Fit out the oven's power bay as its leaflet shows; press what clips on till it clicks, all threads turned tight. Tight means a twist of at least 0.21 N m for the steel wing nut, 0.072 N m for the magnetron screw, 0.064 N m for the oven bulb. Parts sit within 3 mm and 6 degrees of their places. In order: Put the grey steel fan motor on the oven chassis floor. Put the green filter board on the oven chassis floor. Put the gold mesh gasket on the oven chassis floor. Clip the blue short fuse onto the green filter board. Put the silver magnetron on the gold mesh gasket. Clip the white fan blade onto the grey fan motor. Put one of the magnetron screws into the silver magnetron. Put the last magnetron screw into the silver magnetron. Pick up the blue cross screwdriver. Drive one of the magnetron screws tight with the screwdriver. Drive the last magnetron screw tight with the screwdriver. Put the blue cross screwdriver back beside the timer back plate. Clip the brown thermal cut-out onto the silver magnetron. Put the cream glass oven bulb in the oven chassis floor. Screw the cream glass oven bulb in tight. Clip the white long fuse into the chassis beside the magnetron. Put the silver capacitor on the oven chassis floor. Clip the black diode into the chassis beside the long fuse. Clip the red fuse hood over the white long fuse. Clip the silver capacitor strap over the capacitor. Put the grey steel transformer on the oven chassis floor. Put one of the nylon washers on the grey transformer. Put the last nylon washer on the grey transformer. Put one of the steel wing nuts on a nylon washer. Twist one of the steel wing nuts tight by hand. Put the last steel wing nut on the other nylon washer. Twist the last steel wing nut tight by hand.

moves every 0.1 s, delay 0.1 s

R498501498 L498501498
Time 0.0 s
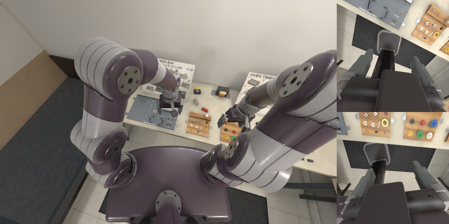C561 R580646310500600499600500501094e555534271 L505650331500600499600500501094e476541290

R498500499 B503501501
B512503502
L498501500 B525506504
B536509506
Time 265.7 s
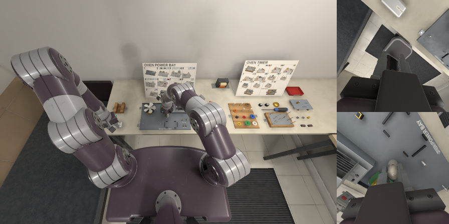C561 R503718366501600500444500417023e520607328 L423680322500600500588500548029e430555308

hold
hold
hold
R502501499500493501500
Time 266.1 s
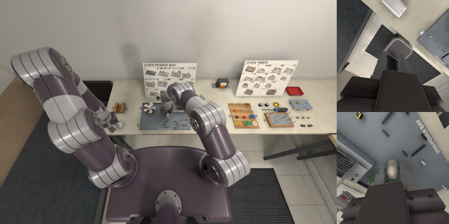C561 R503718366501600500444500417033e520607328 L423680322500600500588500548029e431555308

R502501499500481501500
R501500499500467500500
R500500499500454500500
R500501499500447500500
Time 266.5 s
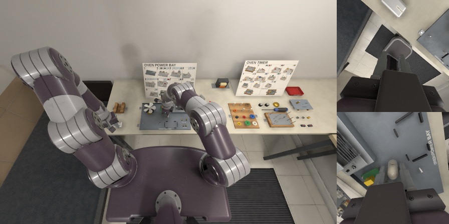C561 R503718366500600500477500403033e520606328 L423680322500600500588500548029e430555308

R501501500500446500500
R501501500500445500500
R501500499500445500500
R501500499500445501500
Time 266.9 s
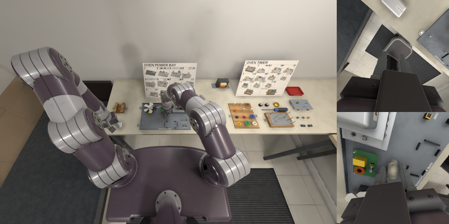C561 R503719366501600500556499417033e520607329 L423680322500600500588500548029e431555308

R501500499500445501500
R501501499500446500500
R501501499501445500500
R501501499500445500500
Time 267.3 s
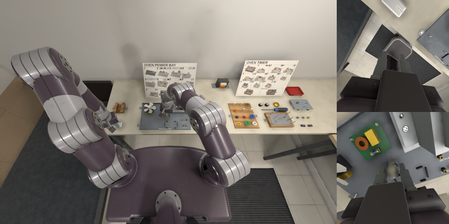C561 R503718366500600500599500485033e520607329 L423680322500600500588500548029e430555308

R501501499500446500500
R501501499500445500500
R501500499500445500500
R501500499500451500500
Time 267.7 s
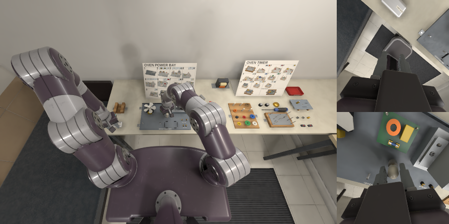C561 R503719366501600500578500563033e520607329 L423680322500600500588500548029e430555308

R501501499500461500500
R501501499500474500496
hold
R501500499501498501496
